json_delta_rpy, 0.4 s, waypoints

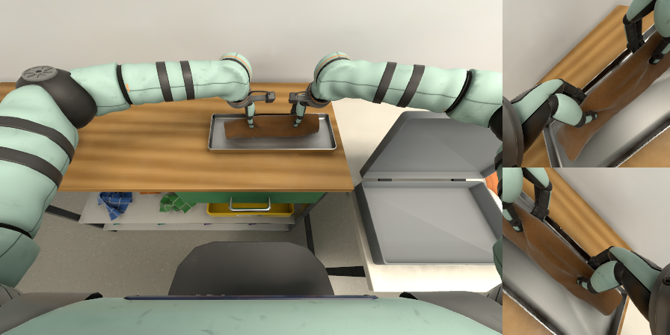R 522 -134 894, -28 12 -95, 96 7 -27, 0, tips 13 35 103, 18 47 104, 4 44 103. L 522 -1 894, -28 -13 -95, -96 4 28, 9, tips 14 -31 104, 18 -53 106, 4 -53 106. Base. Head 0 55. Camera 126 -1 1355, 47 0 -88, 0 -100 0

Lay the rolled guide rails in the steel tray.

{"right": {"position": {"x": 5.2, "y": -0.2, "z": -5.0}, "rotation": {"roll": -0.5, "pitch": 3.9, "yaw": -0.5}, "thumb": {"thumb_x": 4.5, "thumb_y": 27.5, "thumb_z": -16.4}, "index": {"index_x": -1.7, "index_y": -17.3, "index_z": -8.3}, "middle": {"middle_x": 0.0, "middle_y": -6.4, "middle_z": -2.5}}, "left": {"position": {"x": 4.8, "y": 0.1, "z": -5.1}, "rotation": {"roll": 0.4, "pitch": 3.4, "yaw": 0.0}, "grip": 0.00, "thumb": {"thumb_x": 3.0, "thumb_y": -32.0, "thumb_z": -18.0}, "index": {"index_x": -1.6, "index_y": 23.3, "index_z": -10.5}, "middle": {"middle_x": 0.3, "middle_y": 13.3, "middle_z": -6.4}}, "head": {"pan": -0.2, "tilt": 0.0}}
